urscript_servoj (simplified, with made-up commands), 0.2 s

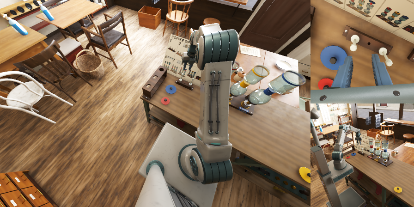R joints -38 46 -17 77 14 58 -11, 604 282 945, 1 -1 -100, 50 -86 1, 31. Torso joints 530. Base. Camera -22 183 1521, 39 23 -89, 52 -86 0
servoj([-0.6626, 0.8022, -0.2991, 1.3472, 0.2357, 1.0201, -0.2001])
rq_move(184)
set_torso([0.530])
set_base([0.000, 0.000, 0.0000])

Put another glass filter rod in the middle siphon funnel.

servoj([-0.6717, 0.8464, -0.2822, 1.3345, 0.2470, 0.9887, -0.1826])
set_base([0.000, 0.000, -0.0001])
